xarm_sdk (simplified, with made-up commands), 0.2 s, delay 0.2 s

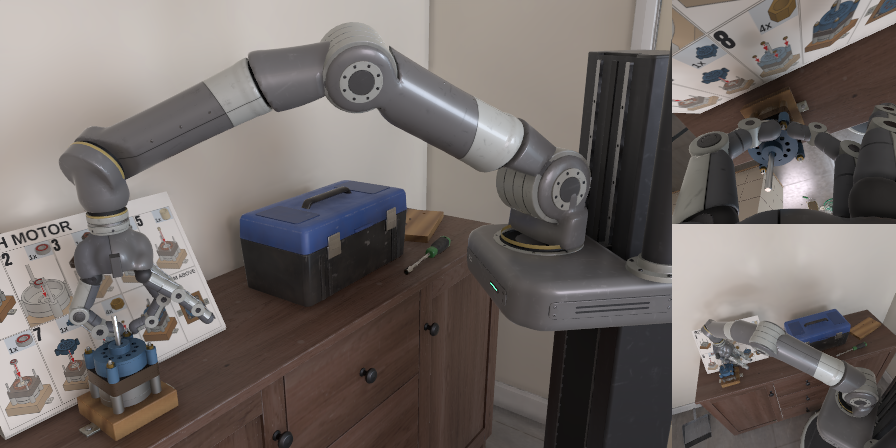R 757 62 113, 0 0 -100, -95 -32 0, 6, tips 0 -16 158, 30 119 162, 0 14 160, -30 124 157. Base. Camera 473 915 555, -7 -95 -31, -100 8 -3
arm.set_servo_cartesian([756.5, 62.4, 112.7, 179.8, -0.2, -71.3])
arm.set_gripper_position(36)
arm.move_thumb(0.0, -16.1, 158.3)
arm.move_index(30.3, 118.8, 162.1)
arm.move_middle(0.0, 13.7, 160.2)
arm.move_ring(-30.3, 124.2, 156.7)
base.move(0.0, 0.0, 0.0)

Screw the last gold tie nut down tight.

arm.set_servo_cartesian([756.0, 62.3, 112.7, 179.9, 0.1, -67.1])
arm.set_gripper_position(0)
arm.move_thumb(0.0, -12.0, 156.2)
arm.move_index(30.3, 123.2, 157.8)
arm.move_middle(0.0, 6.5, 157.6)
arm.move_ring(-30.3, 123.2, 157.7)
